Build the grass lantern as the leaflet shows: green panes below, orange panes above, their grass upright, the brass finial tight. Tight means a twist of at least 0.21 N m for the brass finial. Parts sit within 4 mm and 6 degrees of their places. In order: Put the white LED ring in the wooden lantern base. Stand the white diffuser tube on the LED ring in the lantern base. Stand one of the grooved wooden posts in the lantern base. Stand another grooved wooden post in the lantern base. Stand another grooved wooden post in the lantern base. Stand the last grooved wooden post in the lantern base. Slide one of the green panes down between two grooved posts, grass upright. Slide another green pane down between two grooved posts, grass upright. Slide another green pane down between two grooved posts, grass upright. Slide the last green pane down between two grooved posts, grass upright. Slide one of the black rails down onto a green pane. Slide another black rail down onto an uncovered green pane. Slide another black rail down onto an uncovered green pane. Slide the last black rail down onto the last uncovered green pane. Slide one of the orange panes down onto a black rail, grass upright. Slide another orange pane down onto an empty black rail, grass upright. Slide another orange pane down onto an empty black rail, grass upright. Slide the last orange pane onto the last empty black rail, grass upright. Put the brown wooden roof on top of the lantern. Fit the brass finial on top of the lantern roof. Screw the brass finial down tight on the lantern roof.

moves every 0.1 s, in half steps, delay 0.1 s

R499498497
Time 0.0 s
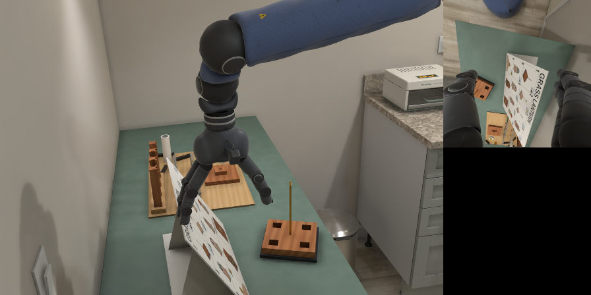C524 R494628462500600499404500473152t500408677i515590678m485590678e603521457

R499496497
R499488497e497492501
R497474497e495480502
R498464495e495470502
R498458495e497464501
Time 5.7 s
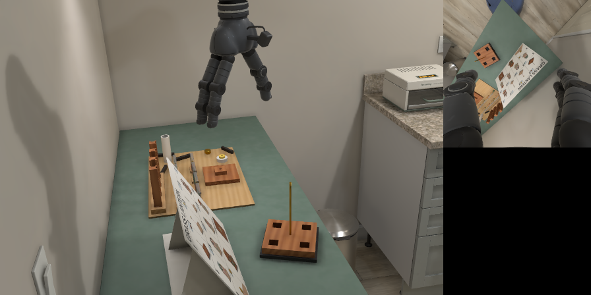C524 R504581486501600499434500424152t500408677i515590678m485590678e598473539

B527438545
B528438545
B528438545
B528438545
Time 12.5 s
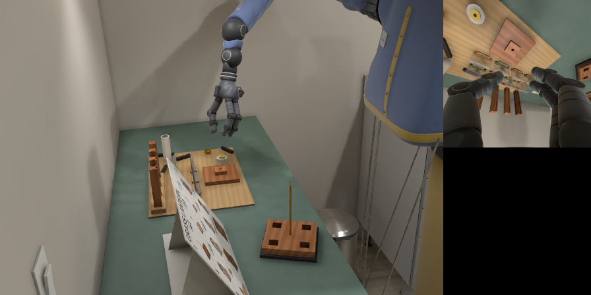C524 R487666656480591464567486427054t500461676i515537678m485537678e564541765

R499560581496490509500e571544542
R498562578497492507500e553536528
R497566575498494505500e546534525
R500570564e527532514
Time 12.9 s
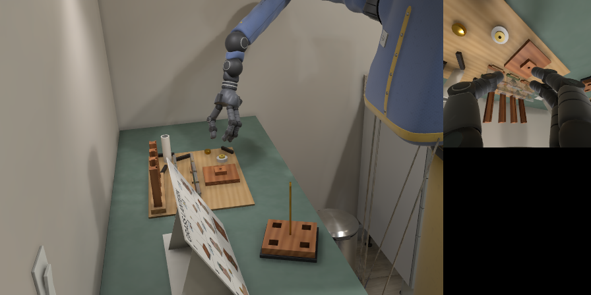C524 R486681674478589460573487433054t500461676i515538678m485538678e576550772

R500568550500500504500e509526504
R500552529e504526502
R504532511e502524501
R504514502e502518501
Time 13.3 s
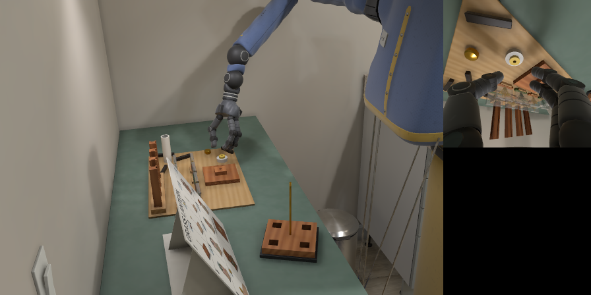C524 R486694681477588459573488433054t500461676i515538678m485538678e577555773

Re502510501
hold
hold
hold
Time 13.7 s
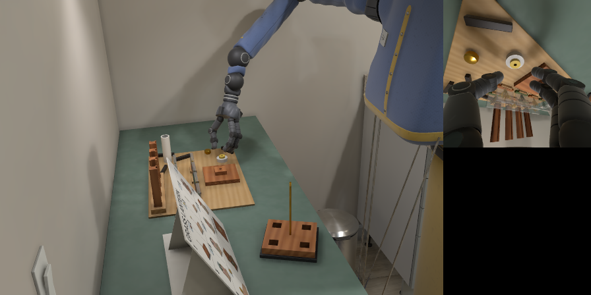C524 R486694681476588459573489433054t500461676i515538678m485538678e577556773

hold
hold
R503494497
hold
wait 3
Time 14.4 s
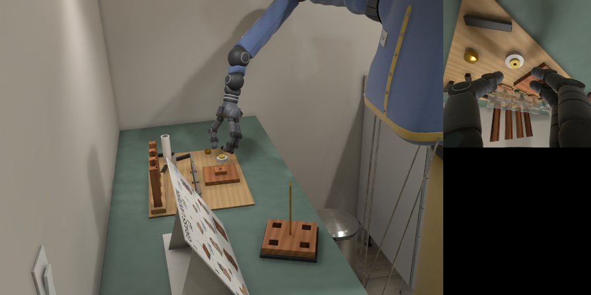C524 R486694681476588459573489433054t500461676i515538678m485538678e578556773

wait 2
R501508498
R498520499e489516495
R496532498501500498500
R496540500e486530492
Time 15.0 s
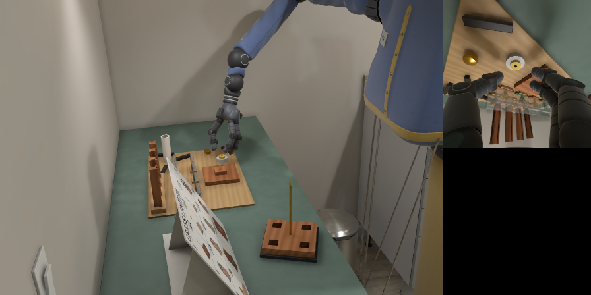C524 R486697681477588460573489433054t500461676i515538678m485538678e575558772

R498532499e496530498
R504520500e501522498
R501504498
hold
